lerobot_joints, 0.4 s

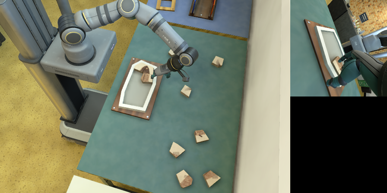R joints -33 69 -55 71 39 102 133, 455 10 73, -7 22 -97, -94 -34 -1, 41, tips 13 3 105, 13 77 105, 5 36 62. Torso joints 569. Base. Camera 561 -627 1025, -13 47 -87, 96 27 0
{"j1.pos": -32.6, "j2.pos": 69.0, "j3.pos": -54.6, "j4.pos": 71.3, "j5.pos": 39.3, "j6.pos": 101.5, "j7.pos": 132.6, "grip.pos": 51, "thumb_x.pos": 12.7, "thumb_y.pos": 2.7, "thumb_z.pos": 104.6, "index_x.pos": 12.7, "index_y.pos": 76.6, "index_z.pos": 105.2, "middle_x.pos": 5.2, "middle_y.pos": 36.4, "middle_z.pos": 62.4, "t1.pos": 568.8, "forward.pos": 0.0, "left.pos": 0.0, "turn_left.pos": 0.0}

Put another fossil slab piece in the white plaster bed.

{"j1.pos": -42.9, "j2.pos": 76.1, "j3.pos": -61.1, "j4.pos": 63.5, "j5.pos": 27.9, "j6.pos": 86.8, "j7.pos": 134.6, "grip.pos": 52, "thumb_x.pos": 12.9, "thumb_y.pos": 2.0, "thumb_z.pos": 104.7, "index_x.pos": 13.2, "index_y.pos": 76.6, "index_z.pos": 105.5, "middle_x.pos": 5.2, "middle_y.pos": 36.5, "middle_z.pos": 62.8, "t1.pos": 568.8, "forward.pos": -0.2, "left.pos": 0.0, "turn_left.pos": 0.0}
